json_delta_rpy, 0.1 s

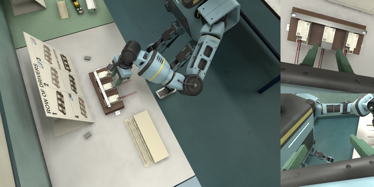R 367 -78 348, -44 82 -35, 89 44 -10, 110. L 579 235 95, 37 -2 -93, -4 -100 0, 46. Base. Camera 772 706 1005, -27 -34 -90, -88 46 9

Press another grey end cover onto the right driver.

{"left": {"position": {"x": -2.8, "y": -0.3, "z": 10.4}, "rotation": {"roll": -0.1, "pitch": -2.1, "yaw": 0.0}}}
